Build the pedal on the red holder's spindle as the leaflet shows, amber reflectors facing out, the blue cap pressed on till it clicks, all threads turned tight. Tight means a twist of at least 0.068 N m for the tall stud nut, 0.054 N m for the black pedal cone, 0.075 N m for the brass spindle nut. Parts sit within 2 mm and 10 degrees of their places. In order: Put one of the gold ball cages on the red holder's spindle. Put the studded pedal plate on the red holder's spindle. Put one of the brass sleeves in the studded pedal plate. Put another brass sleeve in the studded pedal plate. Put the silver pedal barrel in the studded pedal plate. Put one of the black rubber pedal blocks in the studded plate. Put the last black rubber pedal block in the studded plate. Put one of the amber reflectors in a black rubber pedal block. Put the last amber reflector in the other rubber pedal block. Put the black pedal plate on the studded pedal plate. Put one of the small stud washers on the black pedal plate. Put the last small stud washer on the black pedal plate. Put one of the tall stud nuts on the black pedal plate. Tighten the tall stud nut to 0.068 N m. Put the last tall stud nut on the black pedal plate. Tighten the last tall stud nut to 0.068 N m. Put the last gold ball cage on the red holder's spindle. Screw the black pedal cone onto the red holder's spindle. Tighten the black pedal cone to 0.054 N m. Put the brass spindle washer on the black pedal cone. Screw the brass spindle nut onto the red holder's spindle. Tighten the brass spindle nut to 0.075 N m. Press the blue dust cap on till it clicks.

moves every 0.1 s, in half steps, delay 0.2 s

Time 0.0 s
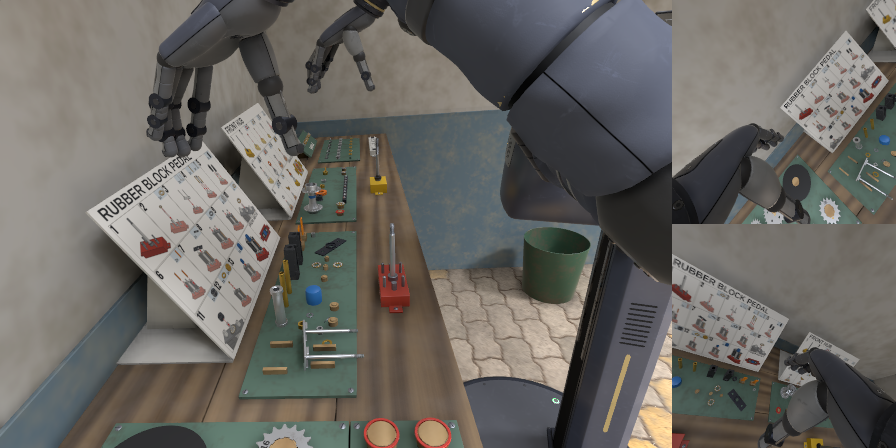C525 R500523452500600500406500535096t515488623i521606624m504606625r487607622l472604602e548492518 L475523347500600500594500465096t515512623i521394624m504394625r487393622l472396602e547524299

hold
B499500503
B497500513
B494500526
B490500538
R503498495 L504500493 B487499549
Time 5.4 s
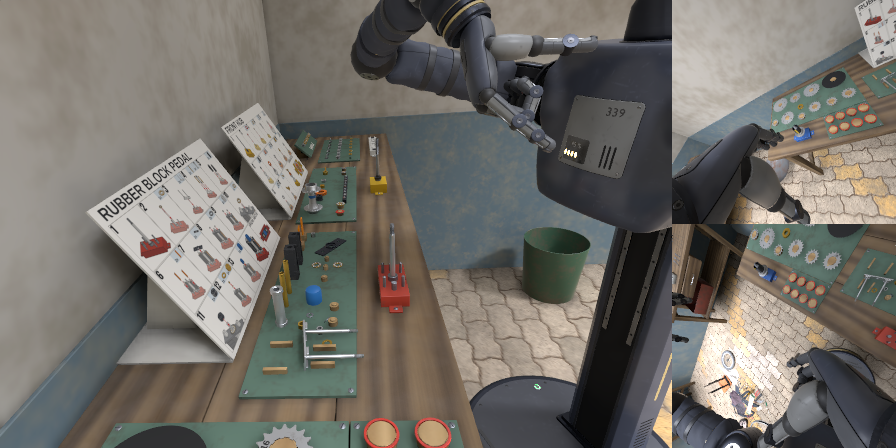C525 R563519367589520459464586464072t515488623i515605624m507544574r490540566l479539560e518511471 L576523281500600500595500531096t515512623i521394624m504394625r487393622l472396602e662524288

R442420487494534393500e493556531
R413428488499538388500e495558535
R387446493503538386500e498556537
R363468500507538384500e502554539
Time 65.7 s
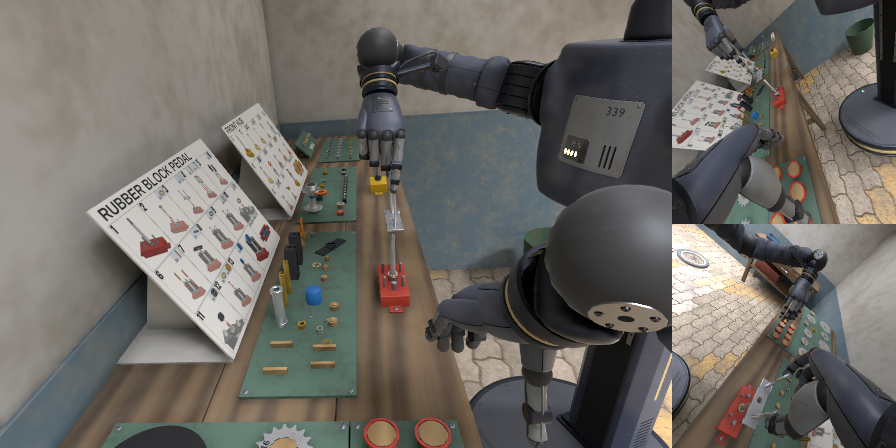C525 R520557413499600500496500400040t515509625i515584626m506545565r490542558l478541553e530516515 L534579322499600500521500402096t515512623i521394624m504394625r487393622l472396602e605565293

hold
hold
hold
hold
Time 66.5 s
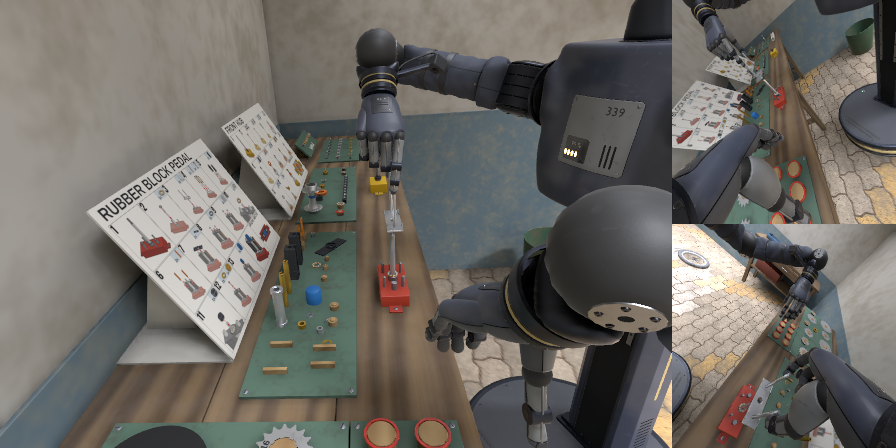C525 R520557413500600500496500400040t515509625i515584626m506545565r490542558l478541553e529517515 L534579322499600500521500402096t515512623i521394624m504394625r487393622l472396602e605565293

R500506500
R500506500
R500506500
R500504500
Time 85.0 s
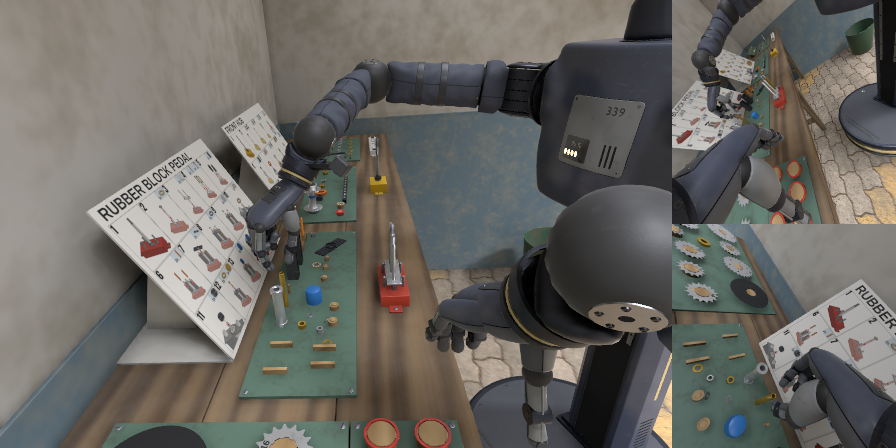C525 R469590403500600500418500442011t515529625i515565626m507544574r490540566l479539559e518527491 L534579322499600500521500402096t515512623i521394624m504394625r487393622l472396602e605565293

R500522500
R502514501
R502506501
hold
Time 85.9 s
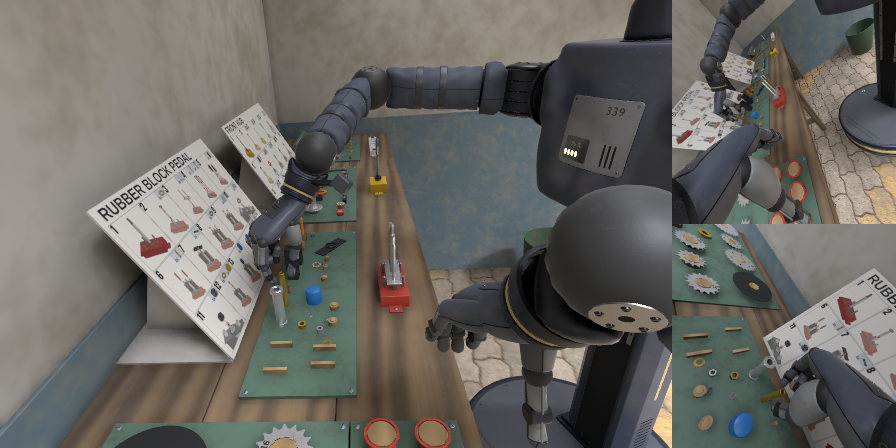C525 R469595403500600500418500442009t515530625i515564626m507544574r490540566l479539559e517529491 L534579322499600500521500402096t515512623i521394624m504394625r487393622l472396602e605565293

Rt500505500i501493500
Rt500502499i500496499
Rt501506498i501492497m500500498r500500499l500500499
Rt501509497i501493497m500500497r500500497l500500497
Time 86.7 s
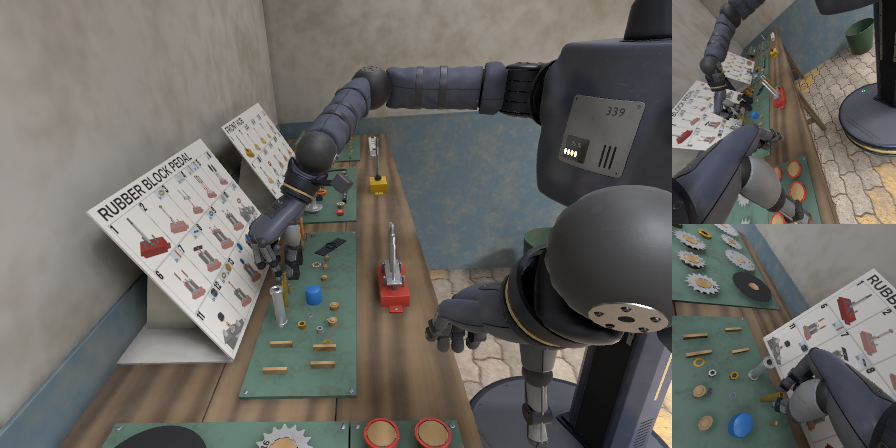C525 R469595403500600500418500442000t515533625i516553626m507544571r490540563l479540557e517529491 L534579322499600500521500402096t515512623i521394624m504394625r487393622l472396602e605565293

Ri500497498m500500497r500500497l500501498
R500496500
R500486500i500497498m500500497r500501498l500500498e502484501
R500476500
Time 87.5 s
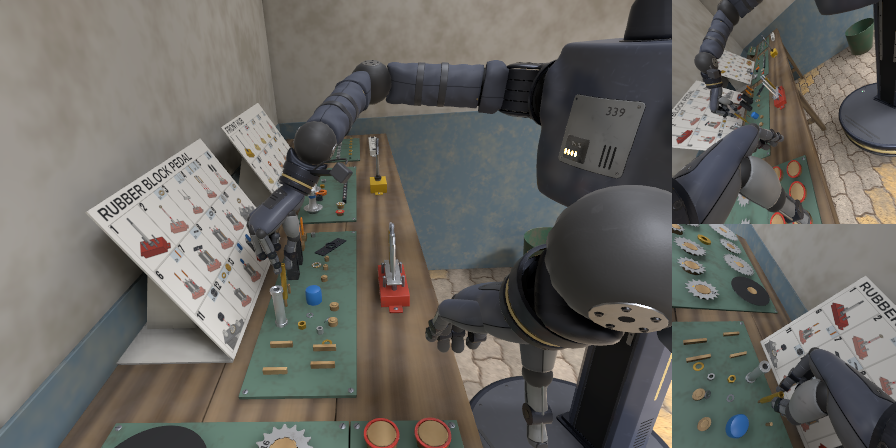C525 R469590402500600500418500442000t515533625i516553626m507544566r490541559l479541553e518526491 L534579322499600500521500402096t515512623i521394624m504394625r487393622l472396602e605565293

R540466504
R561462505500498500500
R577456506
R586452506500498500500e515464526
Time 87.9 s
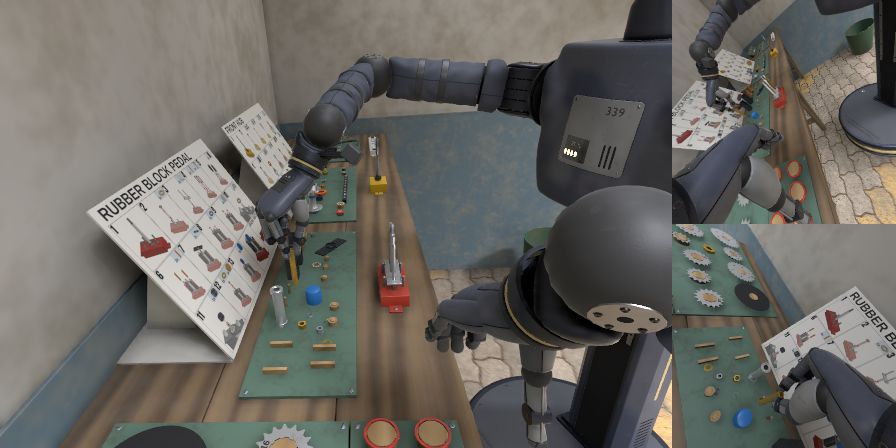C525 R477582403500600500419500442000t515533625i517553626m507544566r490542558l479541553e519522495 L534579322499600500521500402096t515512623i521394624m504394625r487393622l472396602e605565293

R590452507
R590452507501498498500
R590452507501496498500
R587454507
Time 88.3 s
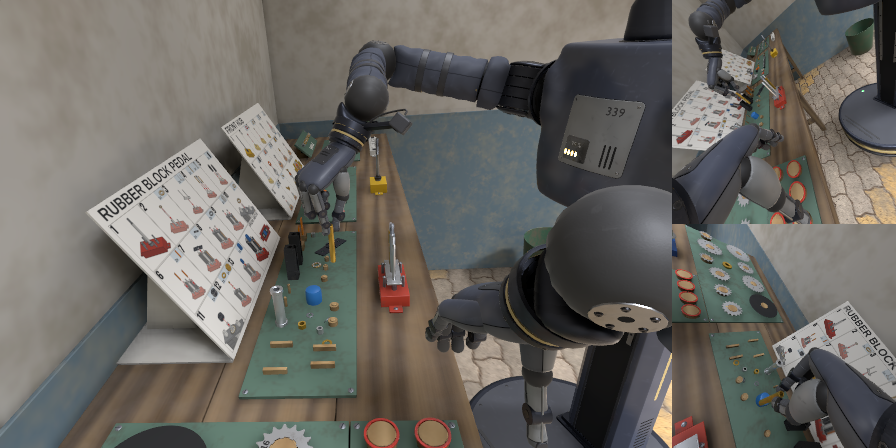C525 R497571404499600500419499441000t515533625i517553626m507544566r490542558l479541553e522515500 L534579322499600500521500402096t515512623i521394624m504394625r487393622l472396602e605565293

R584456505501498498500e512464507
R572464505e511466502
R556476502501498498500e506478501
R535494501e502490497
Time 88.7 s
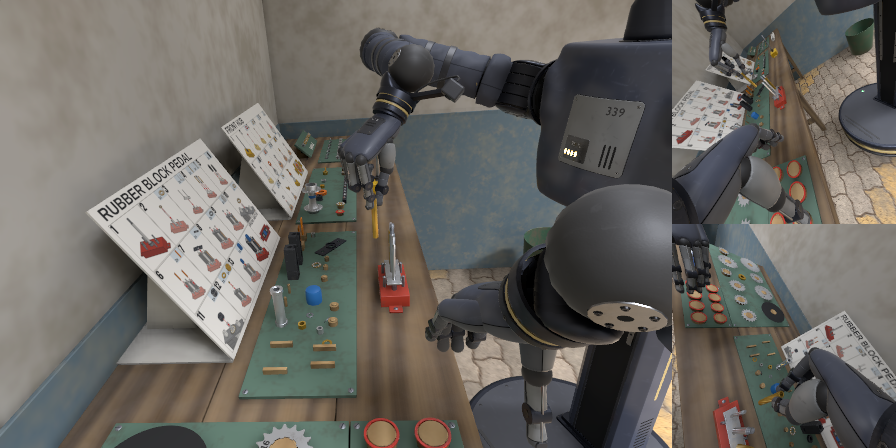C525 R512563406499600500420499439000t515533625i517553626m507544566r490542558l479541553e524510502 L534579323499600500521500402096t515512623i521394624m504394625r487393622l472396602e605565293

R516510501
R506512501
hold
R500502500
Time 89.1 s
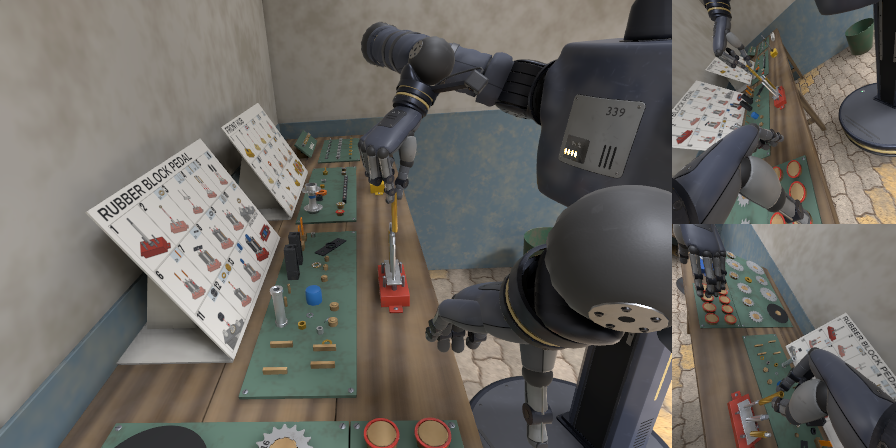C525 R519562406500600500421500439000t515533625i517553626m507544566r490542558l479541553e525507501 L534579322499600500521500402096t515512623i521394624m504394625r487393622l472396602e605565293

hold
R500500500
hold
hold
hold
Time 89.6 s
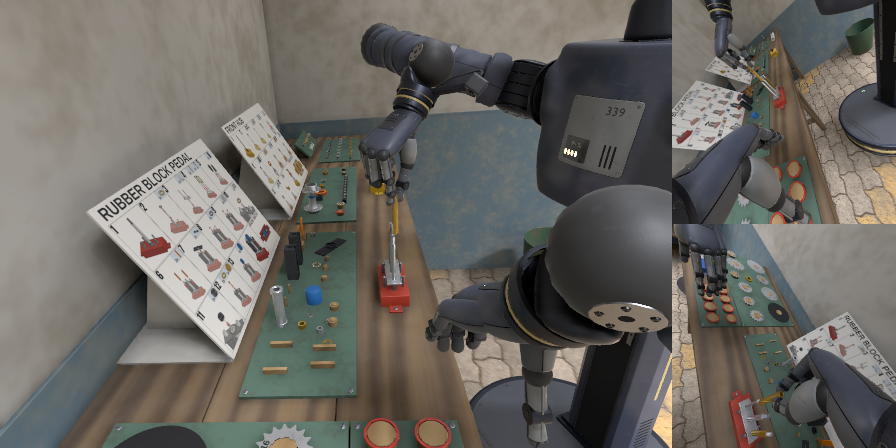C525 R519563406500600500421500439000t515533625i517553626m507544566r490542558l479541553e525508501 L534579322499600500521500402096t515512623i521394624m504394625r487393622l472396602e605565293

R498500499
R495500497t502510497i500498498
R495500497
R497502498
R498502499
R498504499
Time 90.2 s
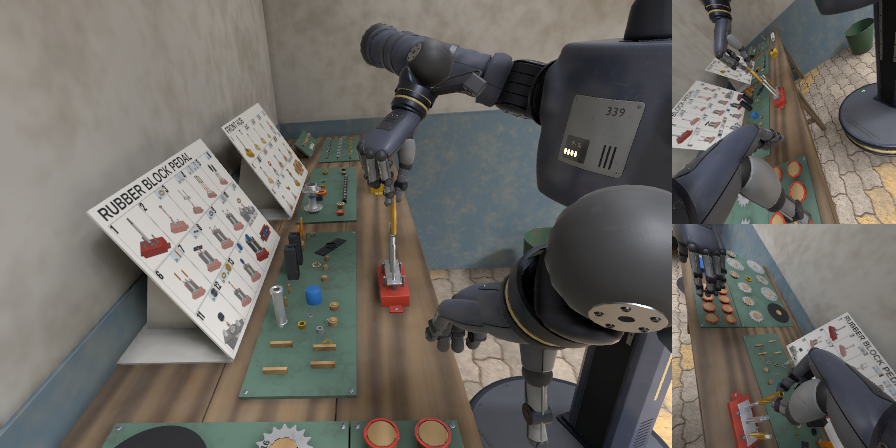C525 R518563405500600500421500439000t516534625i516553626m507544566r490542558l479541553e525508501 L534579322499600500521500402096t515512623i521394624m504394625r487393622l472396602e605565293

R500506500
R500506500
R500506500
R500504500
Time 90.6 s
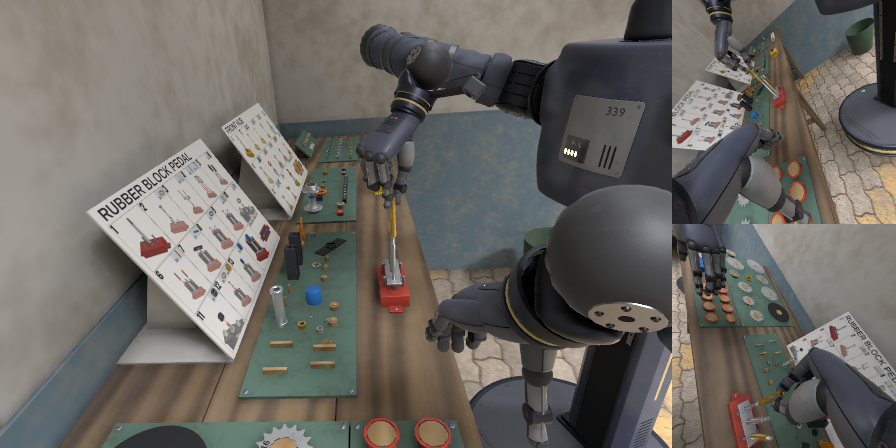C525 R518564405500600500421500439000t516534625i516553626m507544566r490542558l479541553e524508500 L534579322499600500521500402096t515512623i521394624m504394625r487393622l472396602e605565293

R502502501
hold
hold
hold
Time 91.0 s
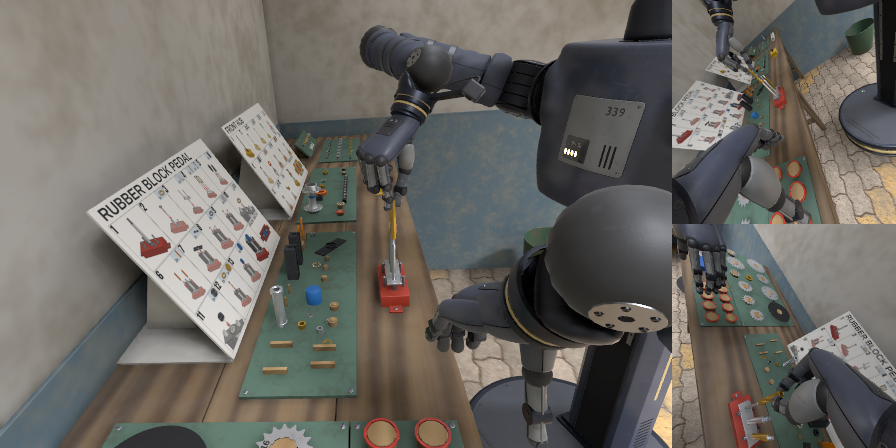C525 R518565405500600500421500439000t516534625i516553626m507544566r490542558l479541553e524509500 L534579322499600500521500402096t515512623i521394624m504394625r487393622l472396602e605565293

hold
R502508501498500503500
R504516500497500508500
R506526501
R503534502498500503500
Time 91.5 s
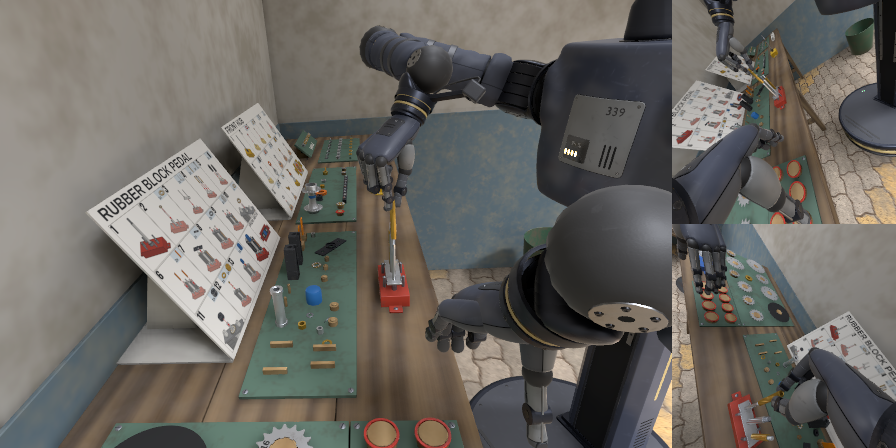C525 R518565405499600500421499439000t516534625i516553626m507544566r490542558l479541553e524509501 L534579322499600500521500402096t515512623i521394624m504394625r487393622l472396602e605565293

R502550501
R500560500e490528494
R500560500t500509498i501497498
R502552501
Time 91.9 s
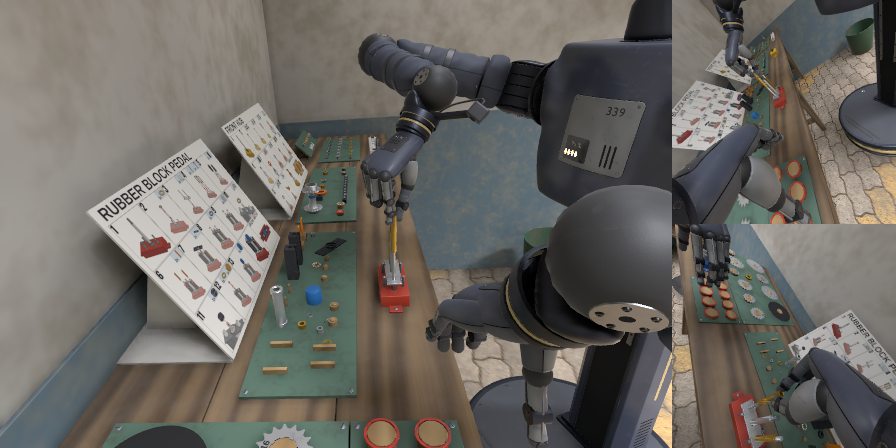C525 R519573405496600498421496439000t516534625i516553626m507544566r490542558l479541553e523514500 L534579322499600500521500402096t515512623i521394624m504394625r487393622l472396602e605565293

R502538501
R500522500
R500510500
hold
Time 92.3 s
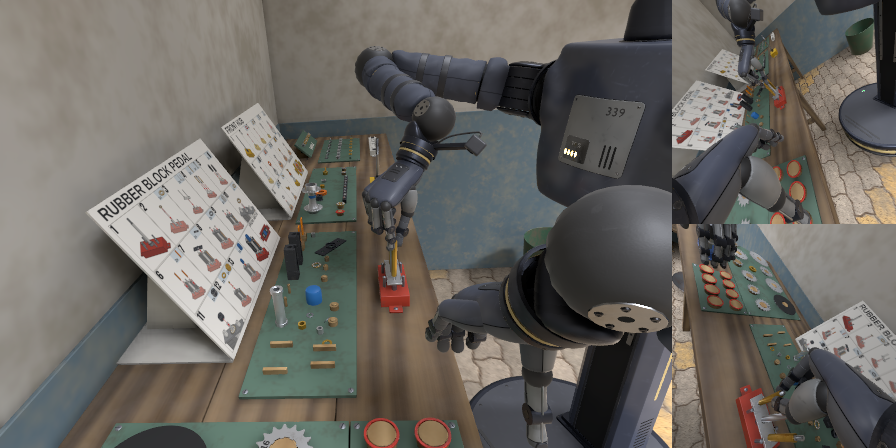C525 R519584406496600498421496439000t516534625i517553626m507544566r490542558l479541553e521520499 L534579322499600500521500402096t515512623i521394624m504394625r487393622l472396602e605565293

hold
hold
Rt500505499i500498500
Rt501500500i500501500
Rt500498500i500502500
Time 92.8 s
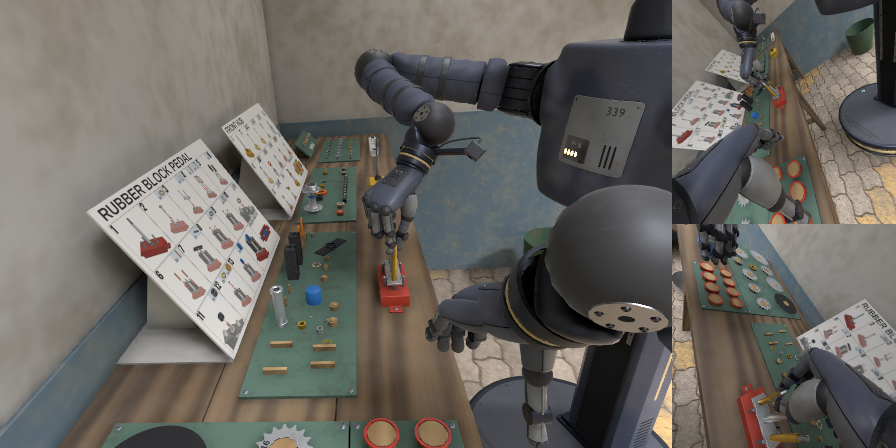C525 R519586406496600498421496439000t516534625i517553626m507544566r490542558l479541553e521521499 L534579322499600500521500402096t515512623i521394624m504394625r487393622l472396602e605565293

Rt500497500i500502500
Rt500496500i500503500
Rt500494500i499509500m500500502r500500502l500500502
Rt500498499i499507499m500498504r500498503
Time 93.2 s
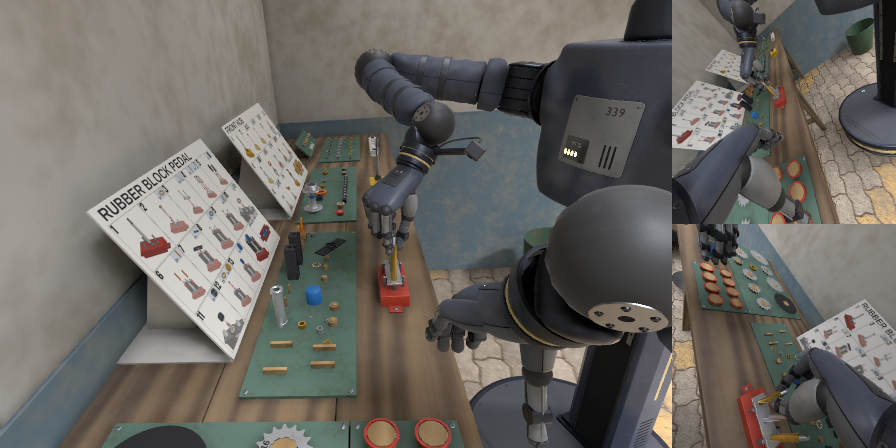C525 R519586406496600498421496439004t516531625i517556626m507544566r490542558l479541553e521521499 L534579322499600500521500402096t515512623i521394624m504394625r487393622l472396602e605565293

Rt500501499m500498504r501497504
Rm500498504r500498503l500500502
Rt499502500i499500500m500500502r500500502
Rm500500502r500500502
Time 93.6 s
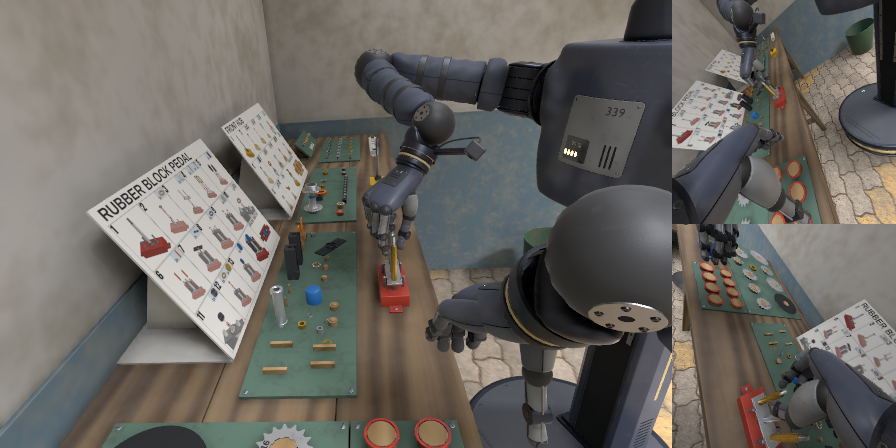C525 R519586406496600498421496439009t516529624i516563625m507542570r490539562l478541555e521521499 L534579322499600500521500402096t515512623i521394624m504394625r487393622l472396602e605565293

Rm500501502r500500502l500500502
Rr500500502
hold
Rm499501502r500501502l501499502
R500492500r500501501
R500476500
R498460499
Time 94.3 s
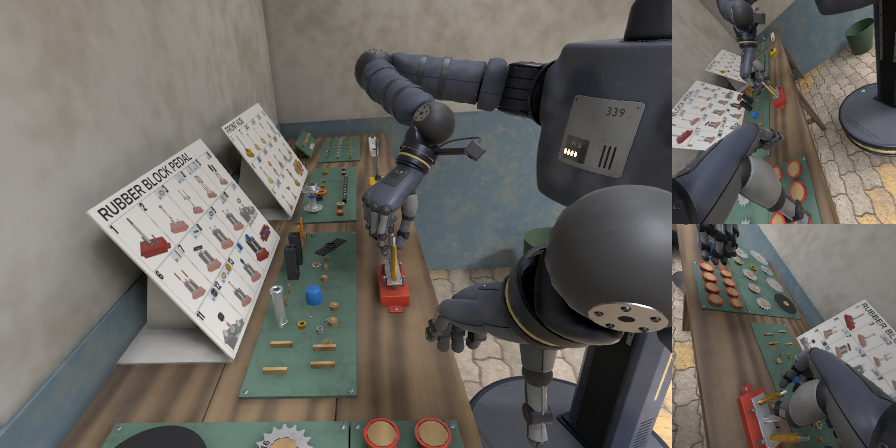C525 R519586406496600498421496439008t515530624i515563626m506543573r490540566l478540559e521520499 L534579322499600500521500402096t515512623i521394624m504394625r487393622l472396602e605565293

R498446499e510464504
R484452495t500492500i500508500e509466501
R462478488501504498500
R436504481501506498500
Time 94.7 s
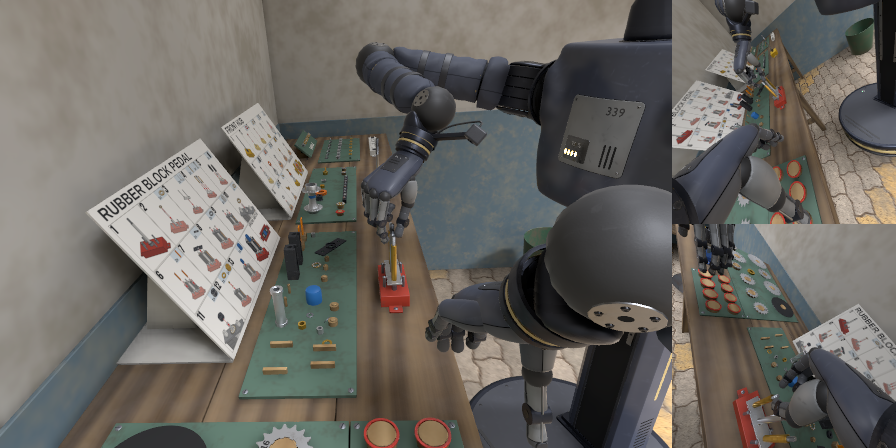C525 R519578405496600498421495439008t515530624i515563626m506543574r490540566l479540559e522516499 L534579322499600500521500402096t515512623i521394624m504394625r487393622l472396602e605565293

R413518474501508498500
R401524469499510497500e486516465
R398524467499510497500e485514455
R397524469501510498500e485518453
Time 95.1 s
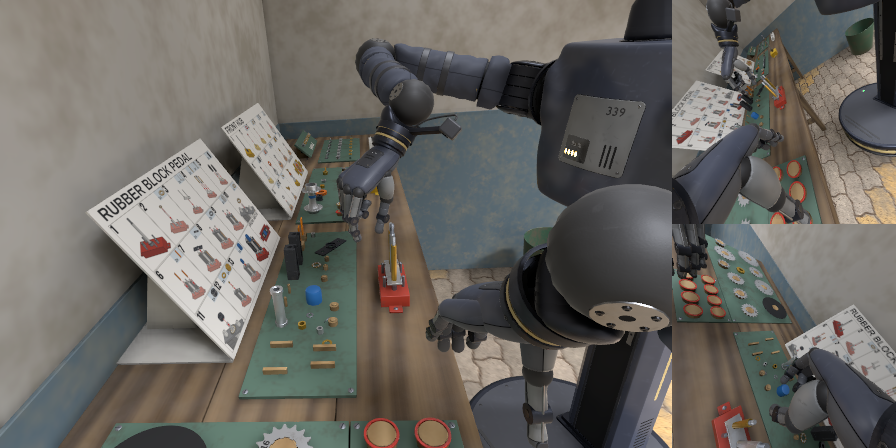C525 R506577401497600499419497442019t515523624i515571626m506543574r490540566l479540559e521516496 L534579323499600500521500402096t515512623i521394624m504394625r487393622l472396602e605565293

R397524469501512498500e485522448
R403524470500510500500e487524449
R414520472500508500500e490520449
R434520480500508500500e494518461
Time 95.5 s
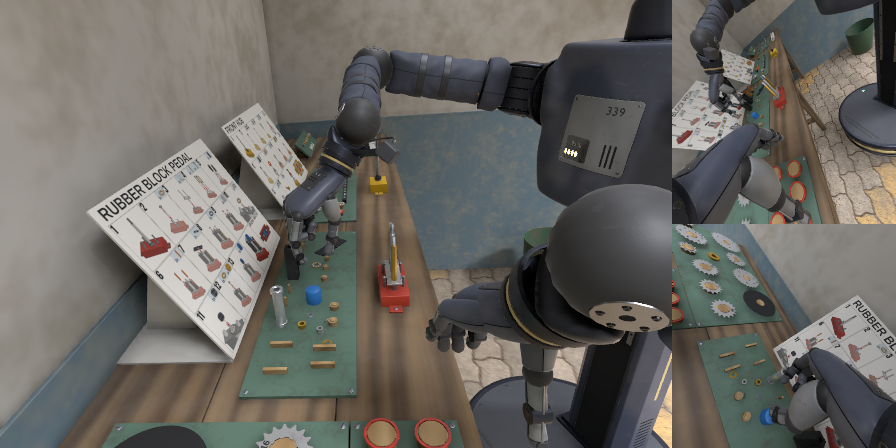C525 R483582395500600500414500449020t515523624i515571626m506543574r490540566l479540559e518520486 L534579322499600500521500402096t515512623i521394624m504394625r487393622l472396602e605565293

R464522489e496516476
R486518496
R497508498
hold
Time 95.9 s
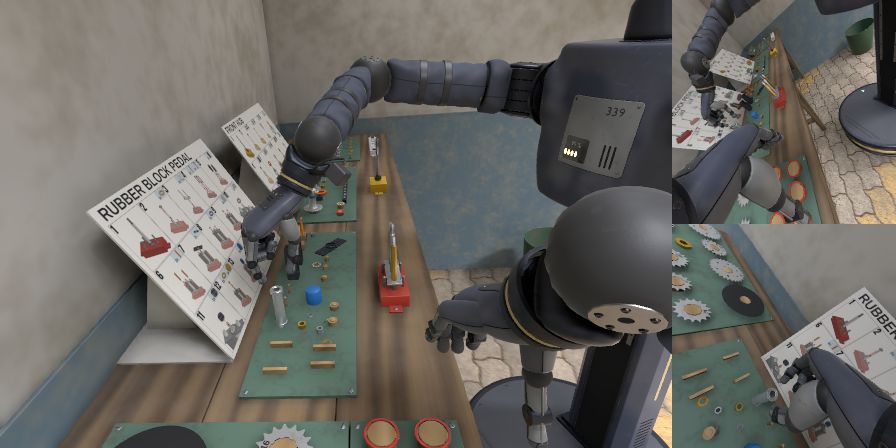C525 R469587390501600501412501453020t515523624i515571626m506543574r490540566l479540559e516524478 L534579322499600500521500402096t515512623i521394624m504394625r487393622l472396602e605565293

hold
hold
hold
R500508500
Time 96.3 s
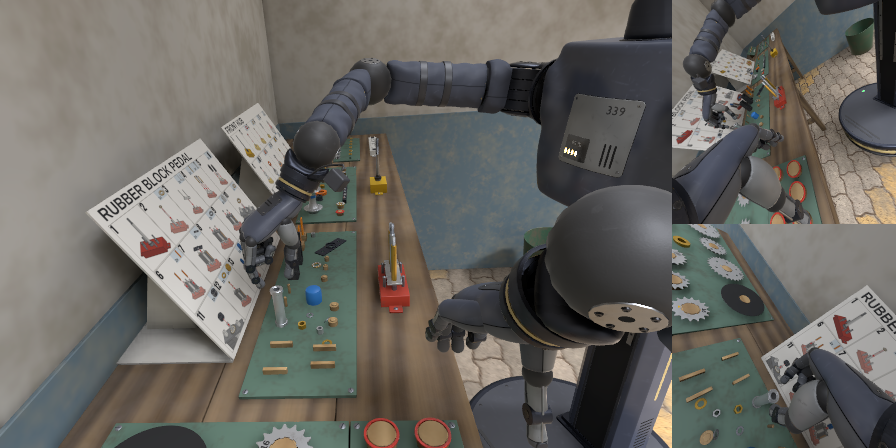C525 R469588390500600500412500453020t515523624i515571626m506543574r490540566l479540559e516524477 L534579322499600500521500402096t515512623i521394624m504394625r487393622l472396602e605565293

R500516500
R500522500
R500522500
R500518500
R500512500
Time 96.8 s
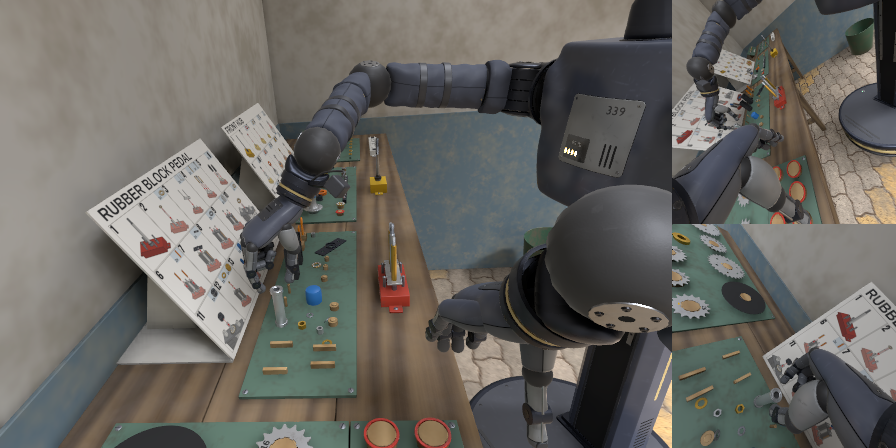C525 R469591390500600500412500453020t515523624i515571626m506543574r490540566l479540559e515526477 L534579322499600500521500402096t515512623i521394624m504394625r487393622l472396602e605565293

hold
hold
Rt501505500i500495500
Rt501506500i500494500
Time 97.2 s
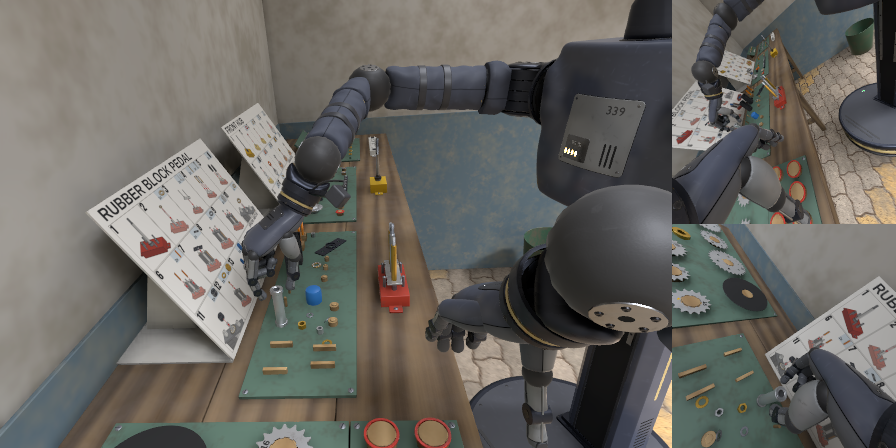C525 R469594390500600500412500453020t515523624i515571626m506543574r490540566l479540559e515528476 L534579322499600500521500402096t515512623i521394624m504394625r487393622l472396602e605565293

Rt500506500i500494500
Rt500505500i500494500
Rt500504500i500494500
Rt500504500i500494500
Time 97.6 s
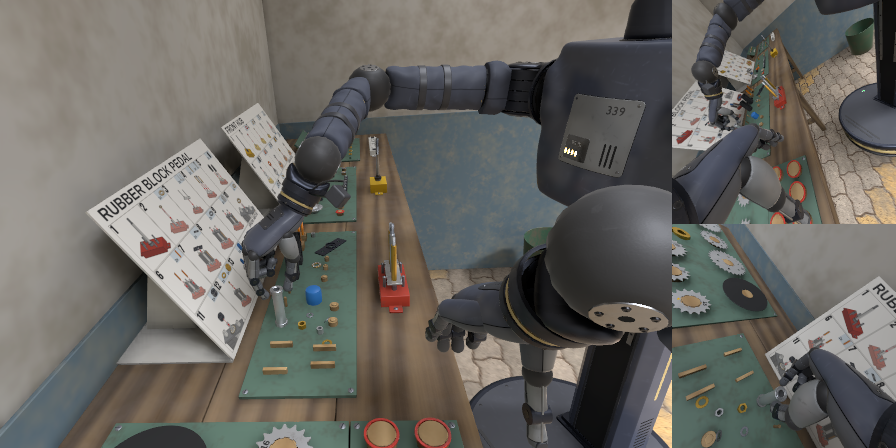C525 R469594390500600500412500453011t515528624i516565626m506543574r490540566l479540559e515528476 L534579322499600500521500402096t515512623i521394624m504394625r487393622l472396602e605565293

Rt500503499i500496499
Rt500505498i501494497m500500497r500500497l500500498
Rt500506498
Rt500509498i501492498r500500497l500500497
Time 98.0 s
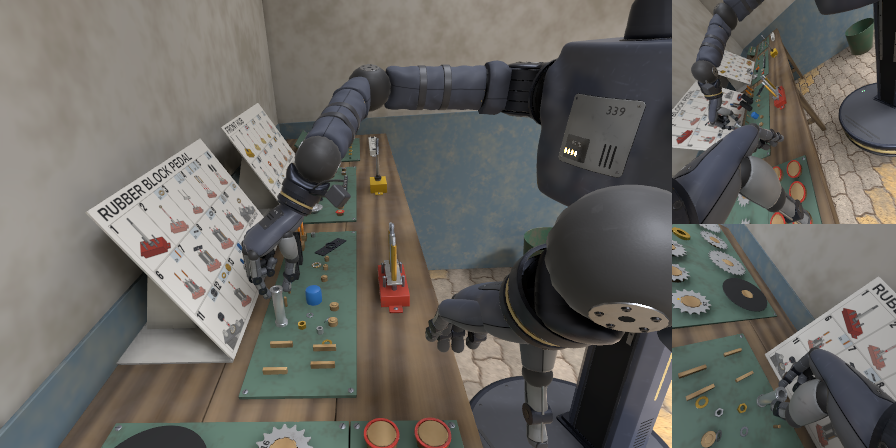C525 R469594390500600500412500453009t515529625i515562626m506543574r490540566l479540559e515528476 L534579322499600500521500402096t515512623i521394624m504394625r487393622l472396602e605565293

Rm500500497r500500497
Rt501509498m500500497r500500497l500500498
Rm500500497l500501498
Ri501491498m500500497r500501498l501501498
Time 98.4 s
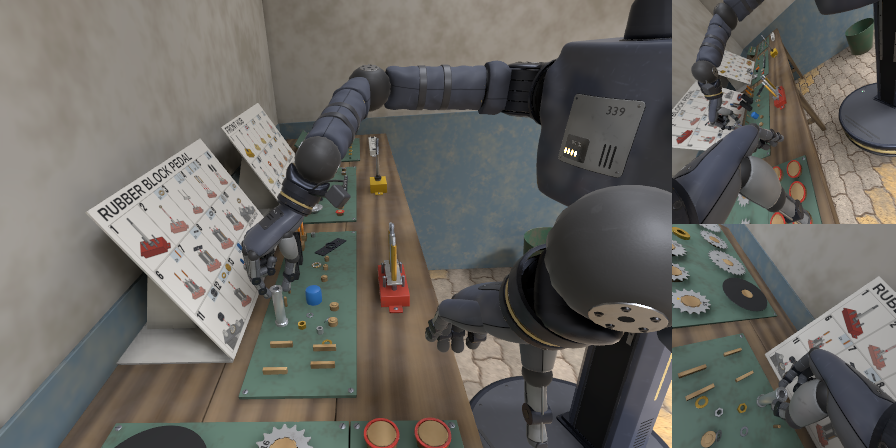C525 R469594390500600500412500453008t515530624i515562626m506544571r490540562l479540556e515528476 L534579322499600500521500402096t515512623i521394624m504394625r487393622l472396602e605565293

R502490501m500500497r500501498l500501498
R502480501
R500472500
R502468501m500500499r499501499
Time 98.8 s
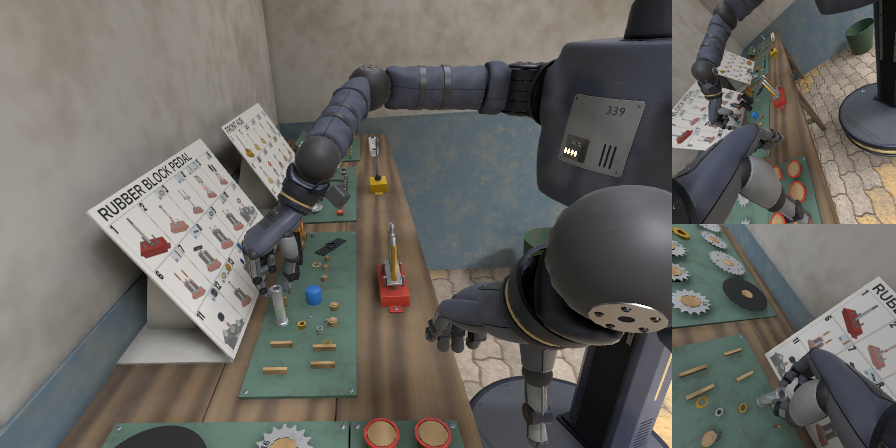C525 R469592390500600500412500453008t515530624i515562626m506544567r490541559l479541554e515527477 L534579322499600500521500402096t515512623i521394624m504394625r487393622l472396602e605565293

R505466503
R515466507e504476512
R535464515e507468526
R557460526
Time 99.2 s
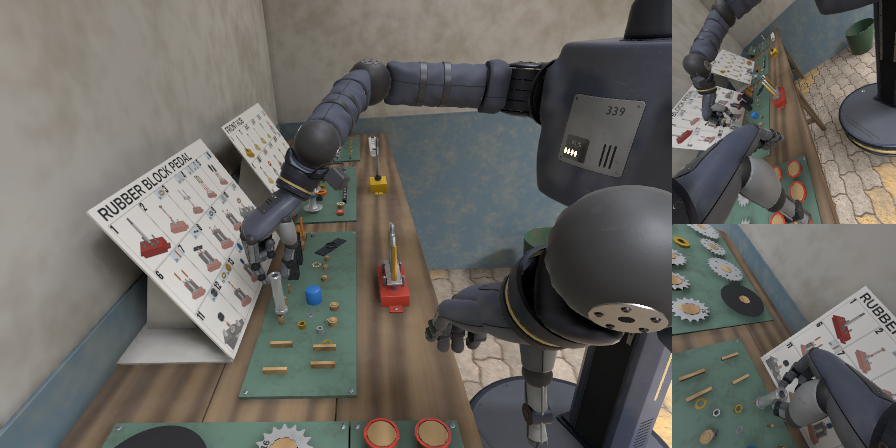C525 R470586390500600500412500453008t515530624i515562626m506544566r490542558l478541553e516523478 L534579322499600500521500402096t515512623i521394624m504394625r487393622l472396602e605565293

R573454534
R582450539
R586450540e519464552
R586450540e521462549
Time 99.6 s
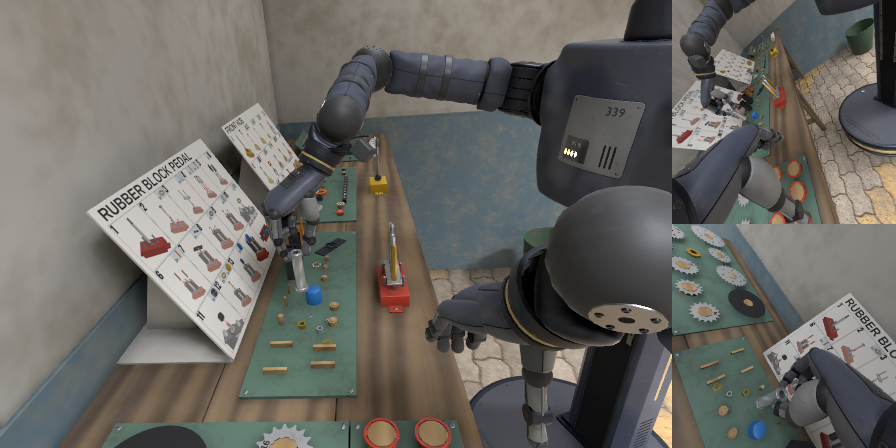C525 R480578395500600500412500453008t515530624i515562626m506544566r490542558l478541553e518518486 L534579322499600500521500402096t515512623i521394624m504394625r487393622l472396602e605565293

R586450540e522466544
R587450538e522468540
R586452540
R580454538
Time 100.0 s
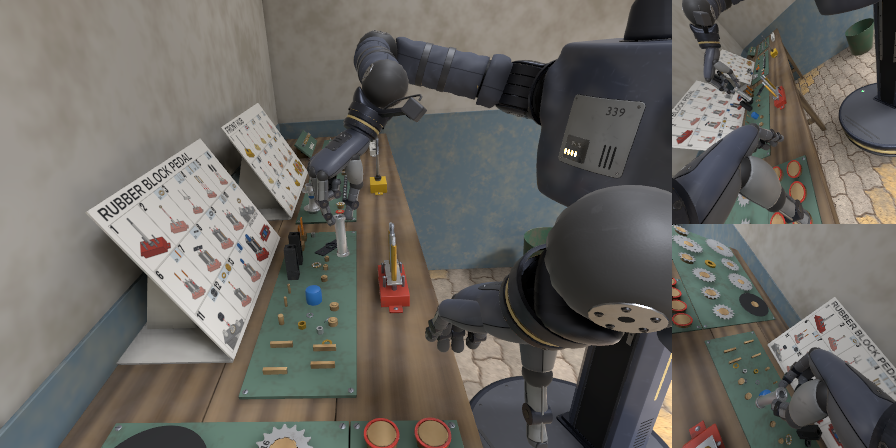C525 R499567404499600500412499453008t515530624i515562626m506544566r490542558l478541553e522511497 L534579322499600500521500402096t515512623i521394624m504394625r487393622l472396602e605565293

R565466529
R547480520
R526498511
R511512505
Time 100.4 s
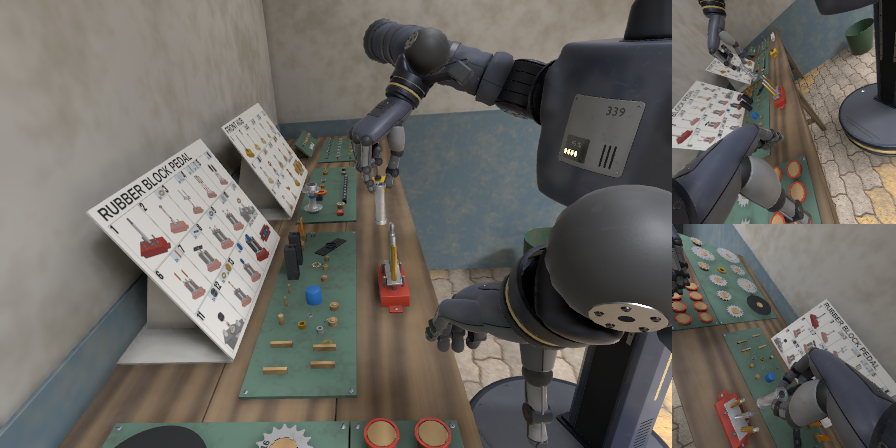C525 R516558411499600500412499453008t515530624i515562626m506544566r490542558l478541553e527505504 L534579323499600500521500402096t515512623i521394624m504394625r487393622l472396602e605565293

R503512502
hold
hold
hold
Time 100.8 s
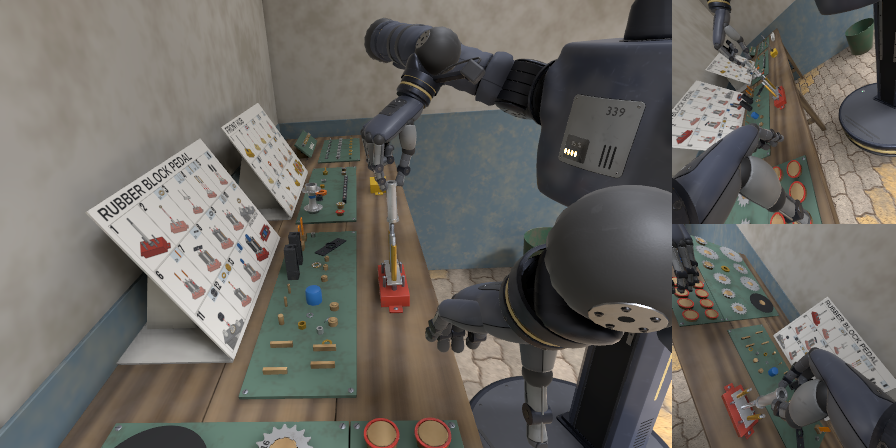C525 R519559413500600500412500453008t515530624i515562626m506544566r490542558l478541553e527505505 L534579322499600500521500402096t515512623i521394624m504394625r487393622l472396602e605565293

hold
hold
hold
R501500498
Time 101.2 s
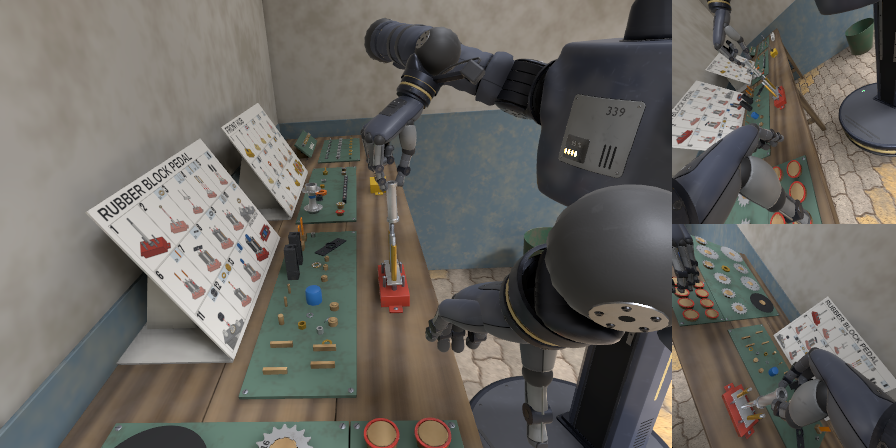C525 R519559413500600500412500453008t515530624i515562626m506544566r490542558l478541553e527505505 L534579322499600500521500402096t515512623i521394624m504394625r487393622l472396602e605565293

R499500497
R498500496
hold
R498502499
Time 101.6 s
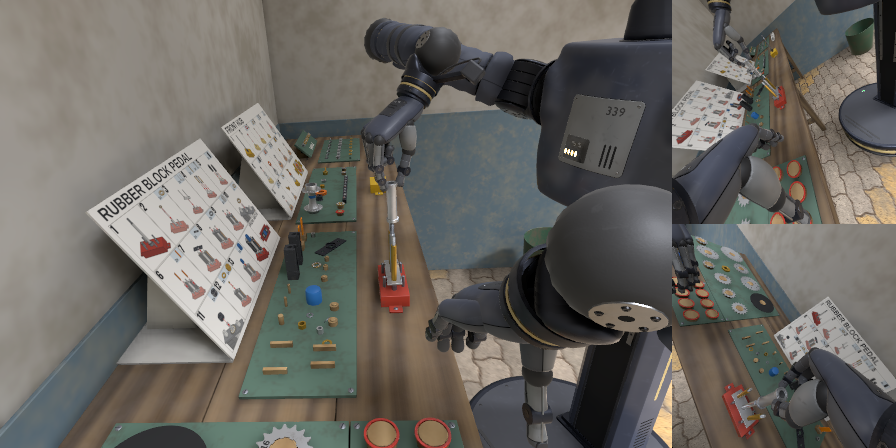C525 R519559413500600500412500453008t515530624i515562626m506544566r490542558l478541553e527505504 L534579322499600500521500402096t515512623i521394624m504394625r487393622l472396602e605565293

R500506500
R500506500
R500504500
R500504500
